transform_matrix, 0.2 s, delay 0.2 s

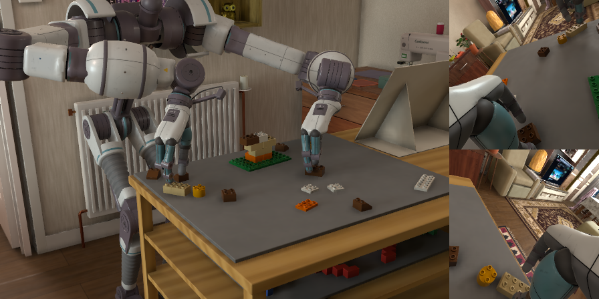R 690 -252 64, 0 0 -100, 47 -88 0, 23, tips 21 28 153, 23 88 154, 9 55 92. L 814 107 44, 0 -1 -100, -51 86 -1, 23, tips 21 -28 153, 22 -88 155, 9 -55 92. Base. Camera 1788 -887 546, -77 55 -32, 59 81 -2
right matrix: 0.881 0.473 0.002 0.690 0.473 -0.881 -0.003 -0.252 0.000 0.004 -1.000 0.064; gripper: 0.023; thumb: 0.021 0.028 0.153; index: 0.023 0.088 0.154; middle: 0.009 0.055 0.092
left matrix: -0.860 -0.511 -0.004 0.814 -0.511 0.860 -0.011 0.107 0.010 -0.007 -1.000 0.044; gripper: 0.023; thumb: 0.021 -0.028 0.153; index: 0.022 -0.088 0.155; middle: 0.009 -0.055 0.092
base: 0.000 0.000 0.000

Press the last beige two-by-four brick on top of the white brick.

right thumb: 0.021 0.029 0.153; index: 0.022 0.087 0.154; middle: 0.009 0.054 0.092
left matrix: -0.860 -0.511 -0.005 0.814 -0.511 0.860 -0.003 0.107 0.006 0.001 -1.000 0.033; middle: 0.009 -0.054 0.092
